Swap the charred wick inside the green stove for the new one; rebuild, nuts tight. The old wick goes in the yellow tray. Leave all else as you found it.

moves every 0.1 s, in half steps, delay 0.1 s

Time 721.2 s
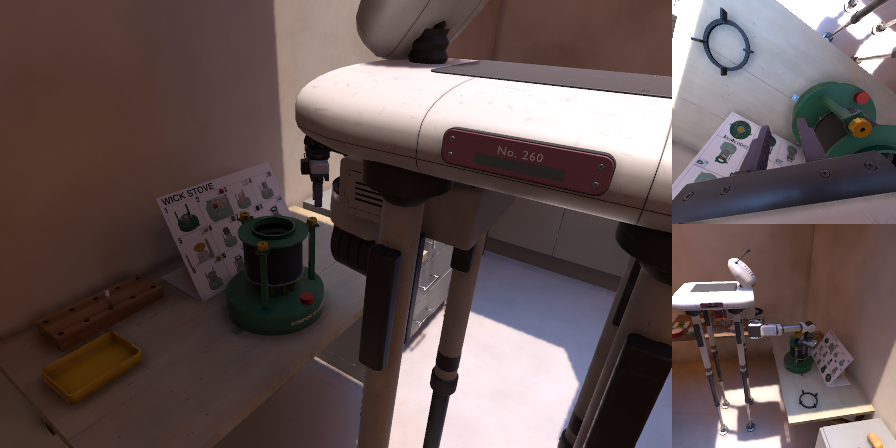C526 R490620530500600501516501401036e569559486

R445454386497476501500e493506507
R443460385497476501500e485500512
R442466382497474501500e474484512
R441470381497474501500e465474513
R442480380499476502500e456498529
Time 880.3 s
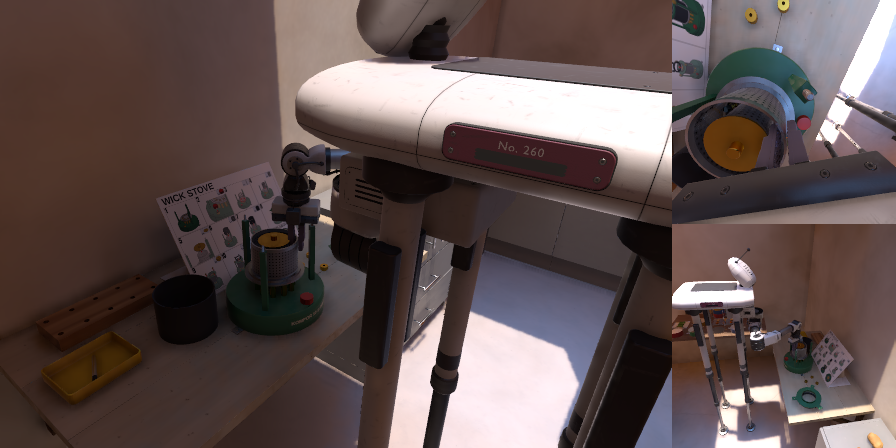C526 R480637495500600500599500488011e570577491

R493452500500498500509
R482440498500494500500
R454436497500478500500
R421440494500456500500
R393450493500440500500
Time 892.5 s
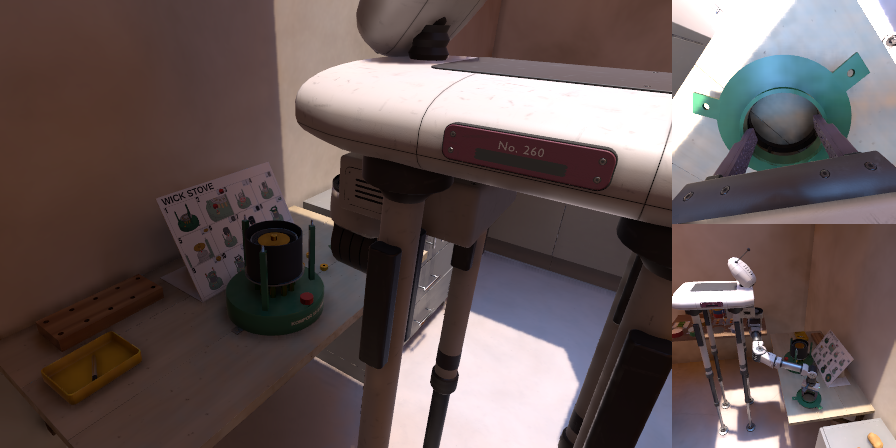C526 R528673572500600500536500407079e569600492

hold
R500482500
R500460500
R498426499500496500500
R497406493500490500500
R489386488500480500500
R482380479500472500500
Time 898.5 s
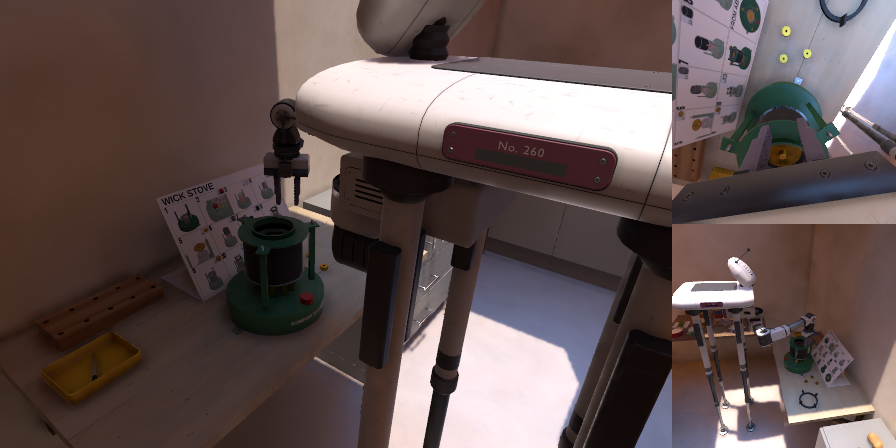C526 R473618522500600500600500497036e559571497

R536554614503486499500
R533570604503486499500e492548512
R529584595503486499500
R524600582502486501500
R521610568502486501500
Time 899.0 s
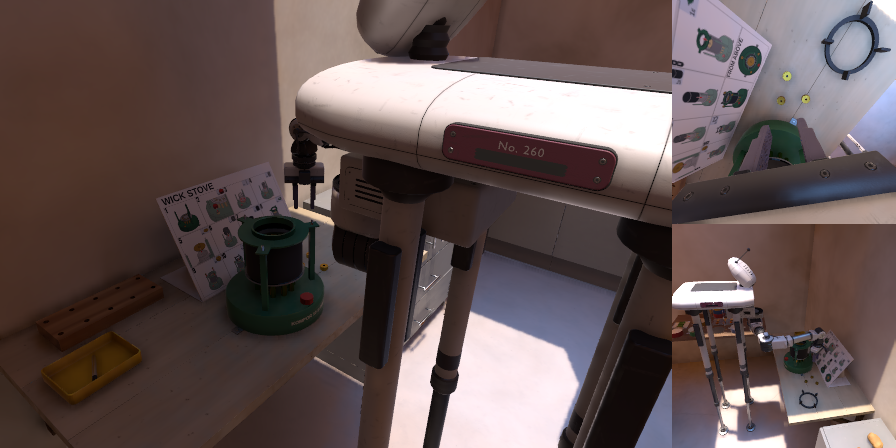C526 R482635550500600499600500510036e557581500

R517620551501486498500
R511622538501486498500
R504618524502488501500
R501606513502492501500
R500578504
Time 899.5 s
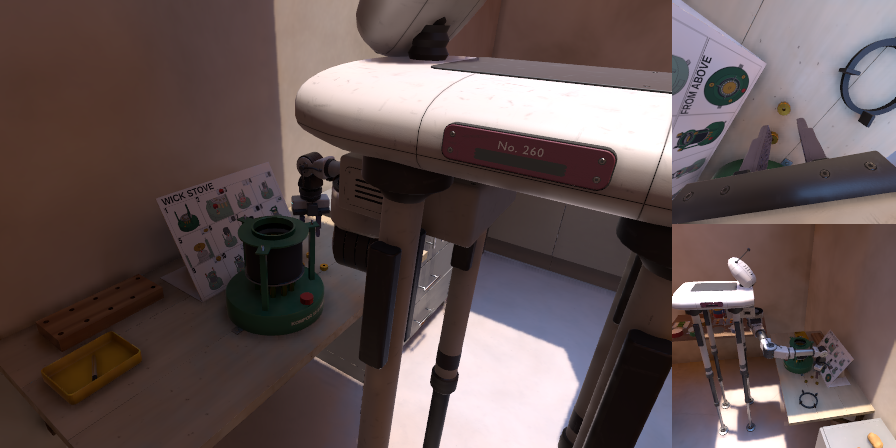C526 R485665560500600499598500521036e553596502

R499548502
R500522500
hold
hold
hold
hold
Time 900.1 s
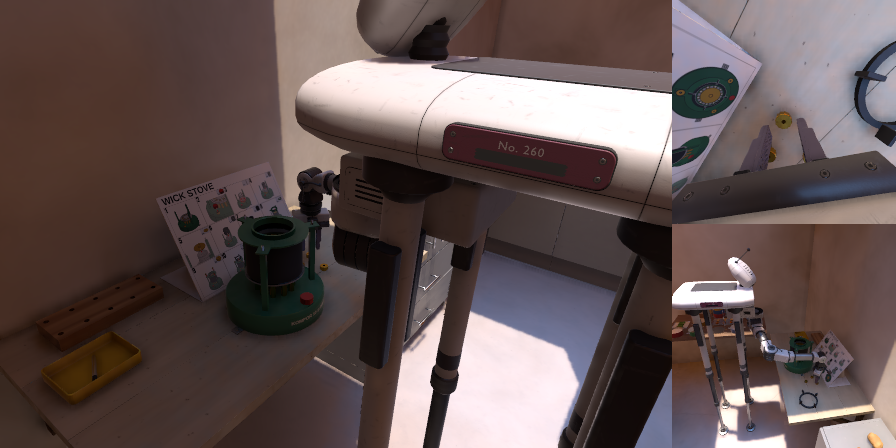C526 R486674561500600500598500522036e552601501

R500518500
R498536499
R498542499
R500532500
R500518500
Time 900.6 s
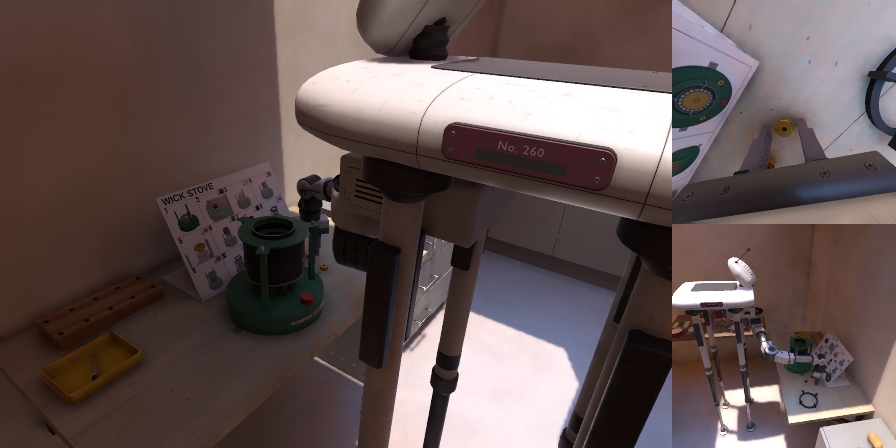C526 R485680561500600500598500522036e551604501

hold
hold
R502500501500500500464
hold
hold
hold
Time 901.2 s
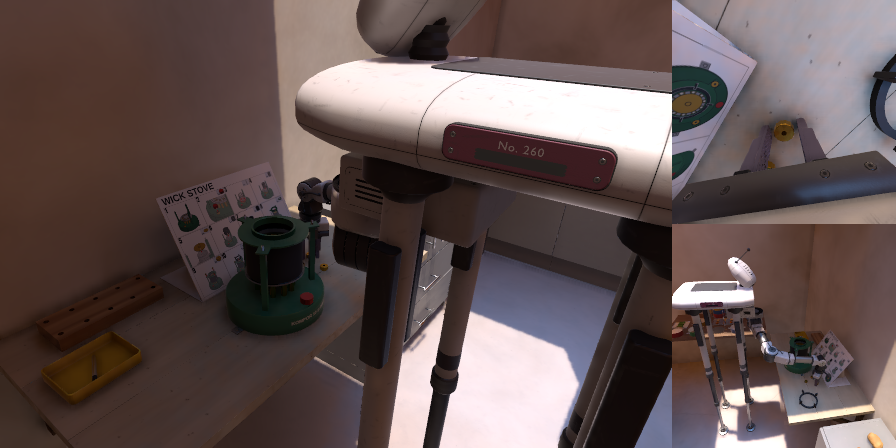C526 R485682561500600500598500522029e551605501

hold
hold
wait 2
R500480500
R498456499500496500500
R498430496500474500500
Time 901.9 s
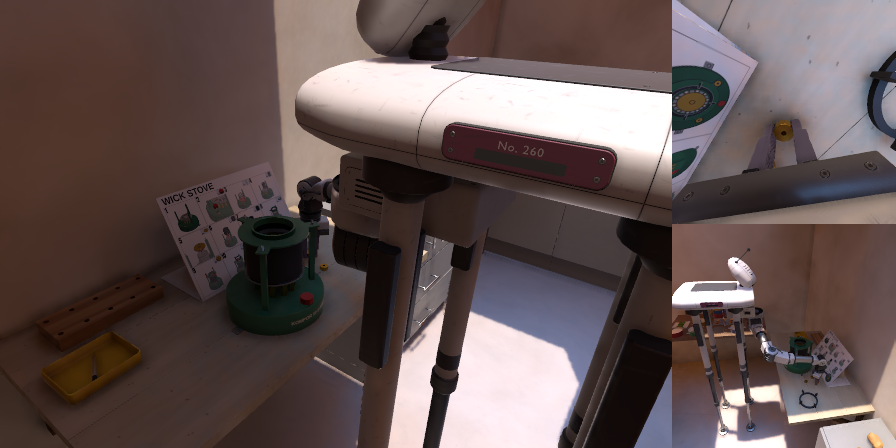C526 R485679561500600500598500522023e551605501

R494416491500448500500
R489416488500422500500e507460500
R485424483500404500500e504466500
R482432479499396497500
R480436475499394497500
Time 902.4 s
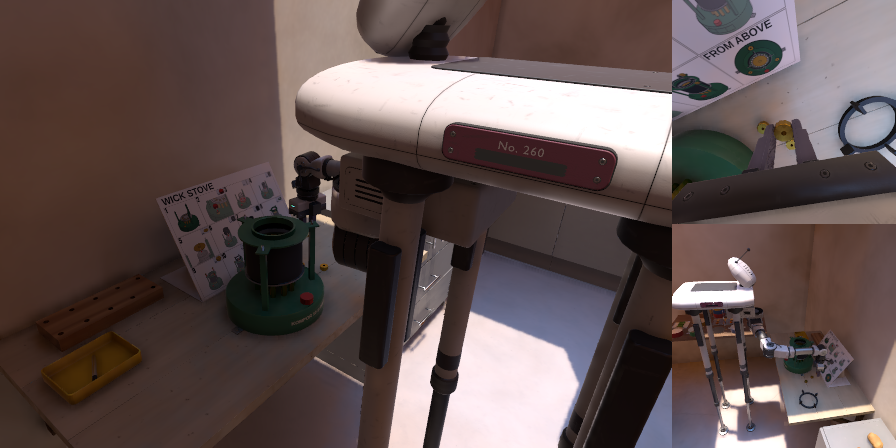C526 R483659558500600500567500574023e554595502

R475436472500394500500
R473438468500394500500
R472442466498394499500
R471444464498394499500
R467448462498394499500
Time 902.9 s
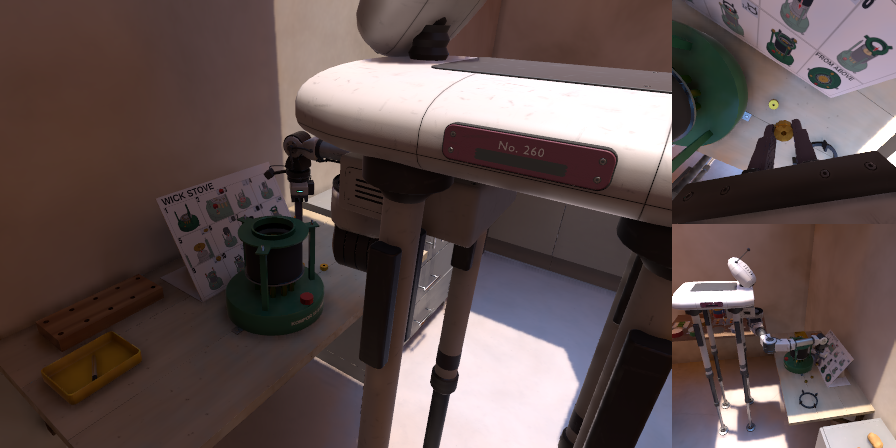C526 R476643550500600500477500597023e553585502

R465448461500394500500
R465452458500394500500e488488504
R465452458500396500500
R464456456498396499500
R463456455499394497500
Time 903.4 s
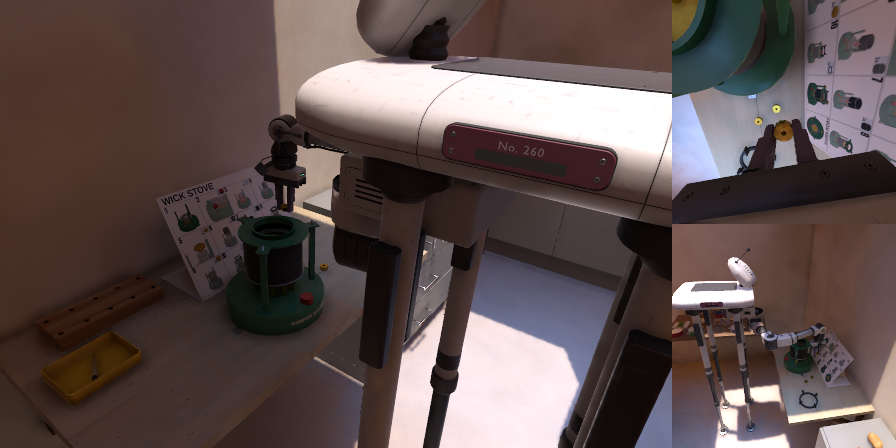C526 R467630539500600500407500537023e550580503

R461458454501394498500
R459460452500394500500
R459462452498394499500
R459464452500394500500e471468505
R459466450500396500500e472464503
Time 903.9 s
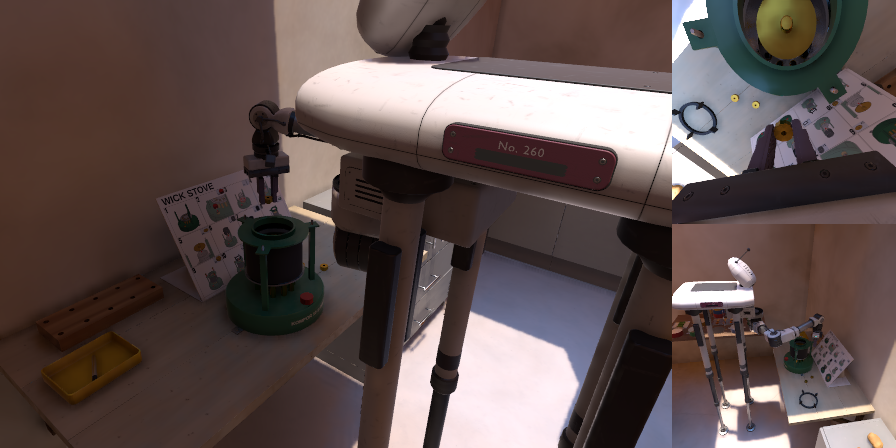C526 R457619527500600500416500445023e544577504

R457468449500400500500
R454472446500422500500
R457480449500446500500
R471496464500472500500
R486512484
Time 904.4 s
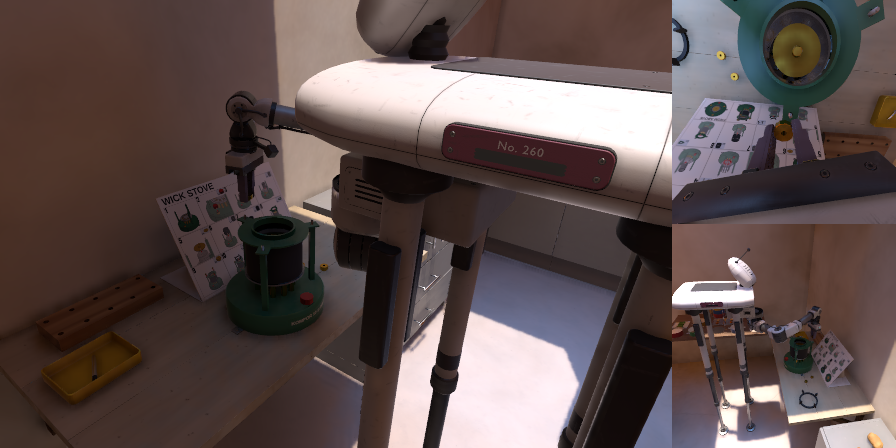C526 R446612513500600500472500404023e535571506

R498514496
R500506500
hold
R500500500
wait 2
R500516500
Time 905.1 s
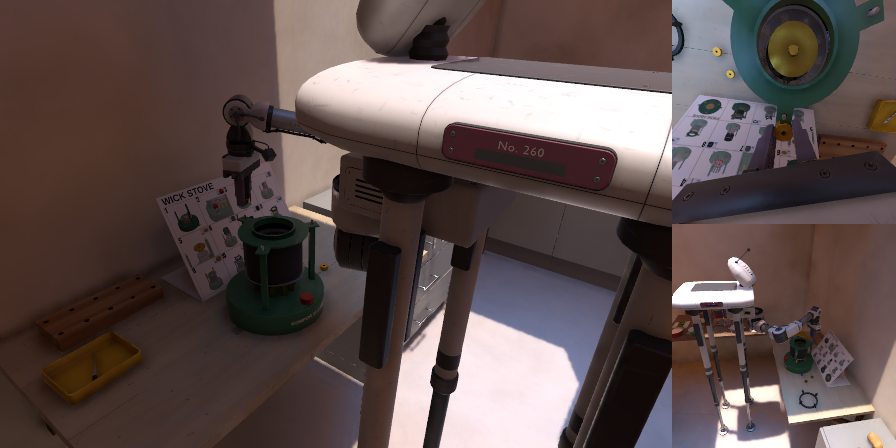C526 R445614512500600500473500404023e534572506

R500530500
R500534500
R500528500
R500516500
hold
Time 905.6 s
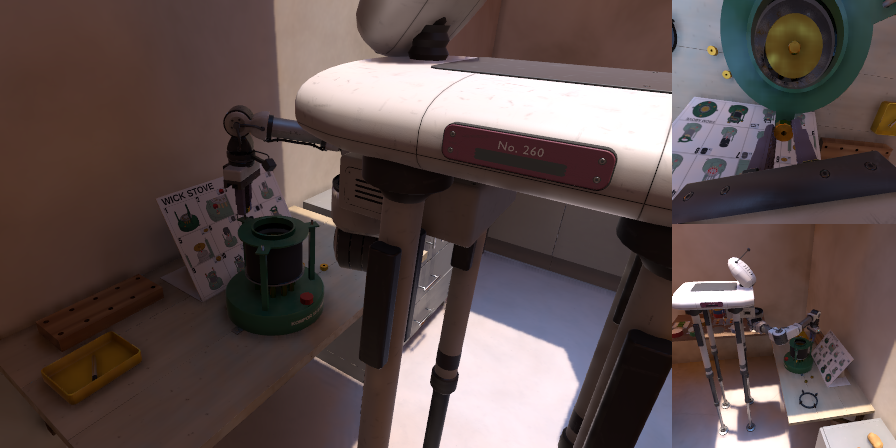C526 R445621512500600500473500404023e534575507

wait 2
R500502500
R500508500
R500512500
R502512501
R502512501
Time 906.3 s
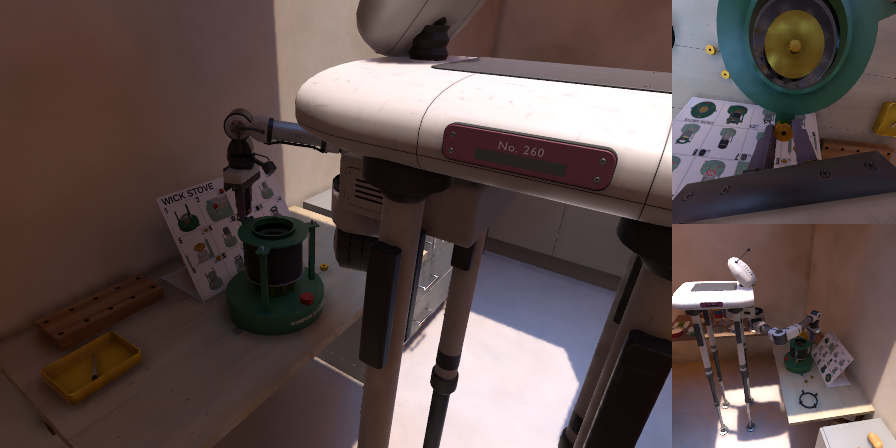C526 R445623512500600500473500404023e535576507

hold
hold
R503500499500508500500
R502500501500548500500
R502500501498594499500
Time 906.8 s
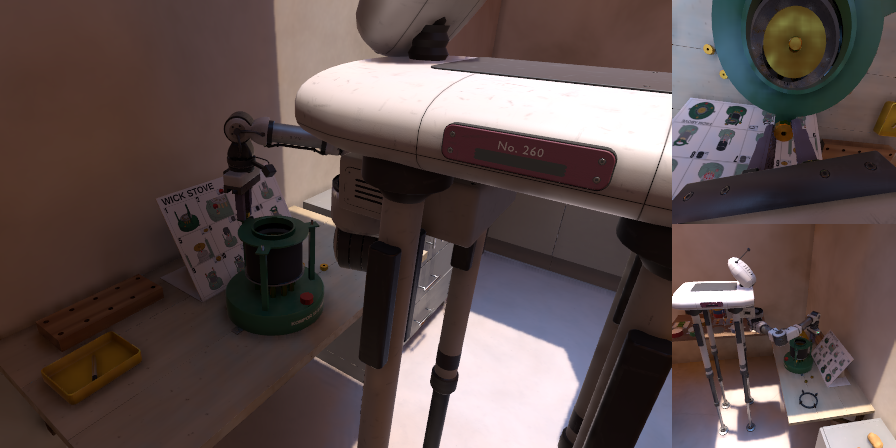C526 R445624512499600500471500404023e535577507

R500502500500618500500
R500502500500622500500
R500502500499622502500
R500502500499622502500
R500502500499622502500
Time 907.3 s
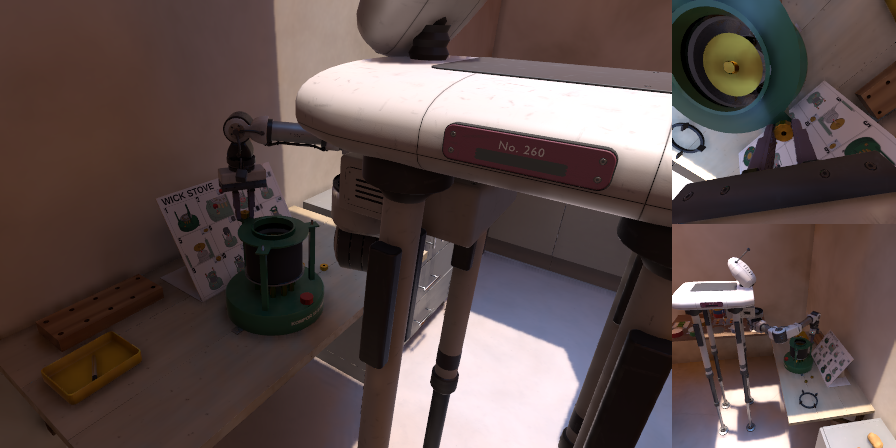C526 R445624513500600500405500470023e535572506

R500502500499622502500
R500502500499622502500
R500502500501622503500
R499502502501622503500
R499502502501622503500
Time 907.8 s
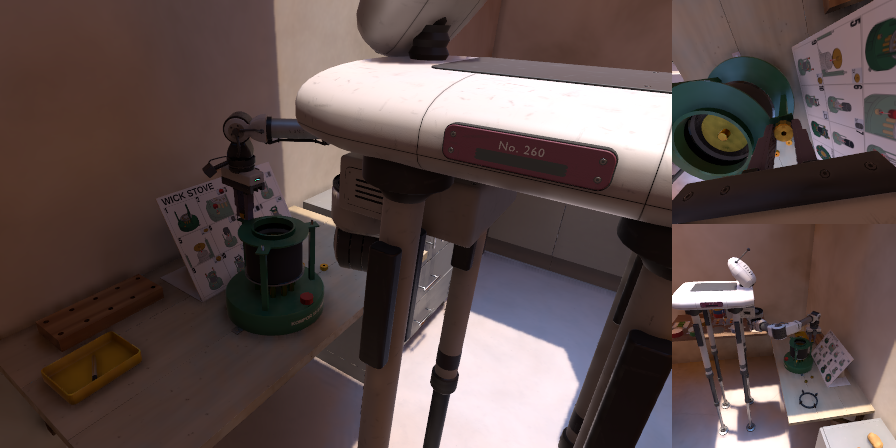C526 R445624513501600500430500572023e535566505

R499502502501622503500
R499502502501622503500
R499502502502622501500e501496498
R499502502502622501500
R499502502502622501500e501506503
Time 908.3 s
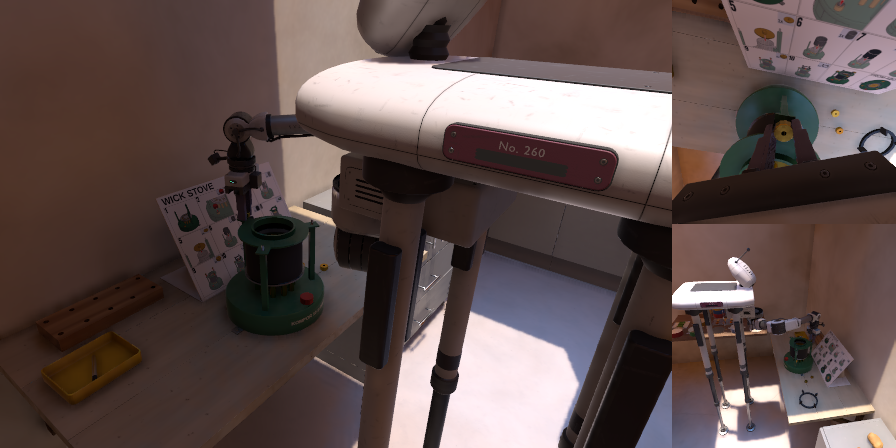C526 R445624512500600500532500595023e535560503

R499502502502622501500e502504501
R499502502502622501500
R501502503502624501500e502500501
R501502503502624501500e503504502
R501502503502622501500e503500499
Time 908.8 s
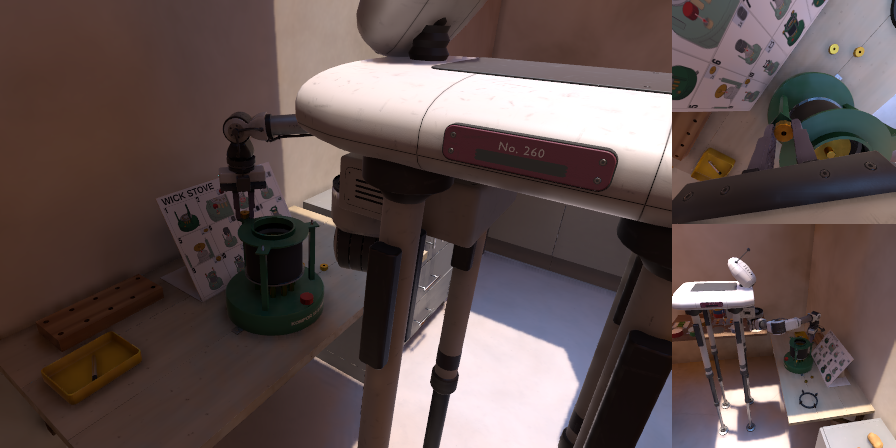C526 R445624512500600500599500514023e535560503

R501502503502622501500e502504501
R501502503502622501500
R502502501502622501500
R502502501502614501510
R502502501502574501509e502486494
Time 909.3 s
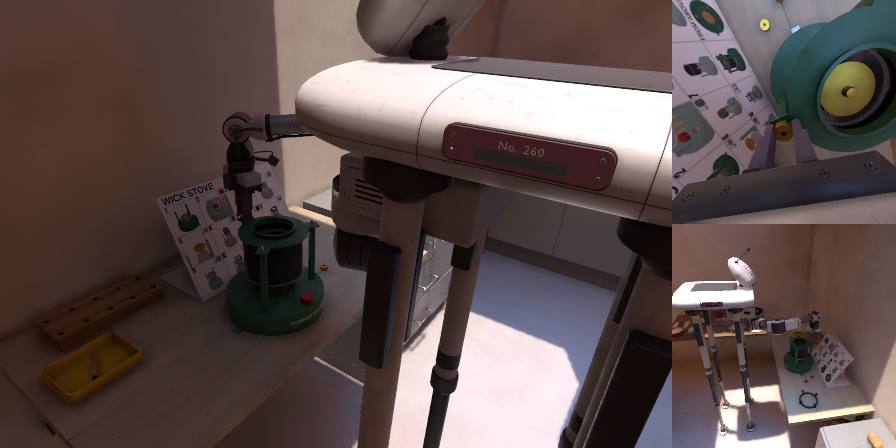C526 R445624512500600500557500418023e534558502

hold
hold
hold
hold
R498498499500500500500
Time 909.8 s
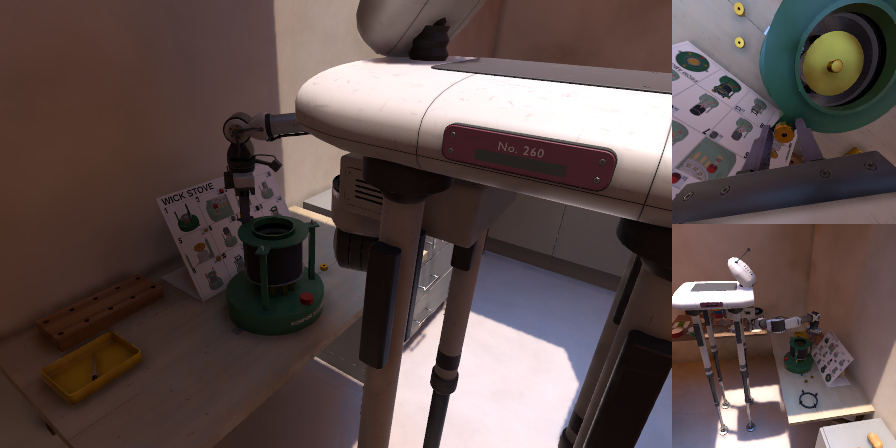C526 R445625513500600500527500404032e534556501

hold
R500500500
hold
hold
R500498500500450500500
R500498500500400500500
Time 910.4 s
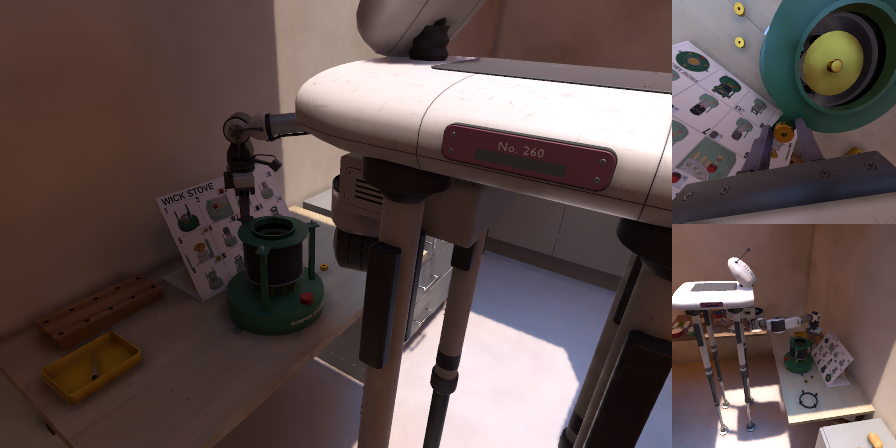C526 R445625512500600500530500405032e534556501

R499500502500378500500
R499500502500376500500
R500500500501374498500
R500500500501376498500
R500500500500376500500
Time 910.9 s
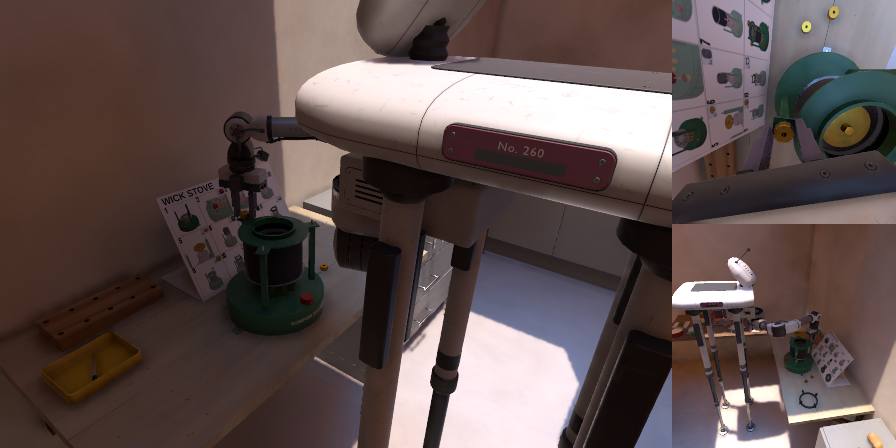C526 R445624513500600500599500484032e535563504

R500500500500376500500
R500500500501376498500
R500500500501376498500e497530508
R500500500500374500500
R500500500500374500500
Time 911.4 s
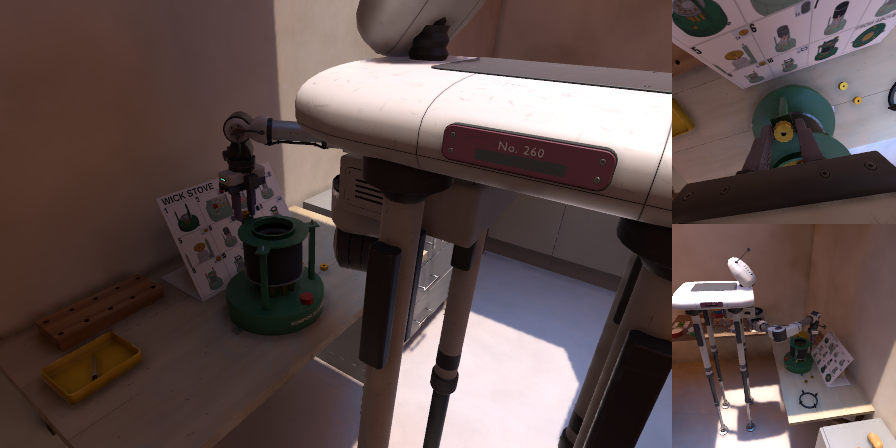C526 R445624513500600500558500582032e535571506

R500500500501376498500
R500500500501376498500
R500500500500376500500
R500502500500376500500
R500500500500376500500
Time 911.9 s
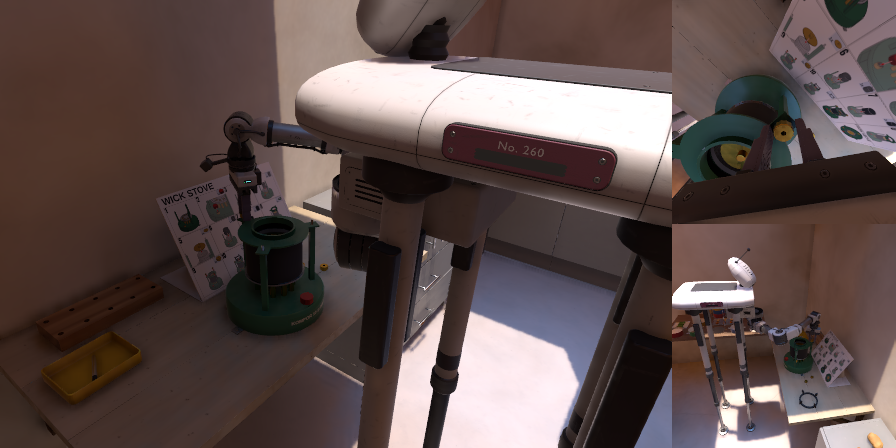C526 R445624513500600500451500587032e535576507

R500500500501376498500
R500500500501376498500
R500500500501376498500e500494500
R500500500500374500500e501488498
R500500500500374500500
